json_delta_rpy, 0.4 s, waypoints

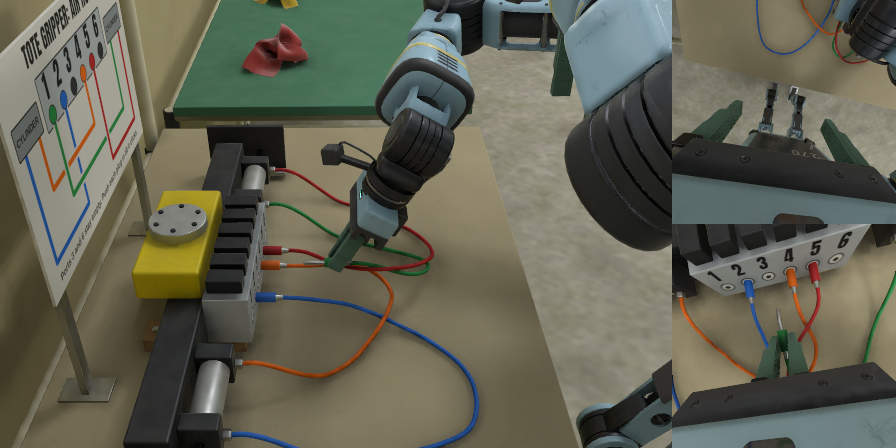R 557 -68 85, 49 0 -87, 0 -100 0, 12. L 309 66 377, 0 0 -100, 0 -100 0, 110. Camera 537 752 713, 2 -82 -57, -100 -2 -2

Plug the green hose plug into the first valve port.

{"right": {"position": {"x": 40.7, "y": 73.4, "z": -12.3}, "rotation": {"roll": 0.2, "pitch": -0.2, "yaw": 0.1}, "grip": 0.00}, "left": {"position": {"x": -0.2, "y": -0.1, "z": 0.1}}}
